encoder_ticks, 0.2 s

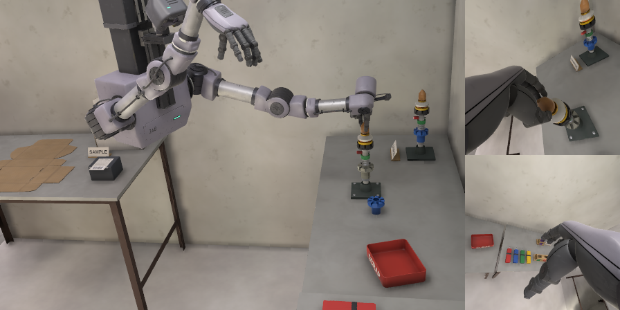R joints 117 -11 35 -2 -115 10, 608 -156 1542, 0 0 -100, 100 0 0, 96, tips 15 -12 123, 26 105 124, 5 106 125, -16 106 122, -40 102 103. L joints 67 20 28 -28 -107 103, 572 579 1041, 0 0 -100, 63 -78 0, 28, tips 14 -24 124, 22 -68 124, 5 -67 125, -12 -43 56, -28 -40 52. Torso joints 470. Base. Camera 1471 -1135 1912, -62 65 -44, 76 64 -13
3381,1927,2444,2025,738,2158,96,15,-12,123,26,105,124,5,106,125,-16,106,122,-40,102,103,2811,2277,2366,1724,826,3225,28,14,-24,124,22,-68,124,5,-67,125,-12,-43,56,-28,-40,52,470,0,0,2048

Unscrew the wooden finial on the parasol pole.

3381,1927,2445,2025,737,2158,96,15,-12,123,26,105,124,5,106,125,-16,106,122,-40,102,103,2713,2286,2551,1736,826,3071,34,14,-21,124,22,-70,125,5,-70,125,-12,-42,56,-27,-40,52,470,0,0,2048
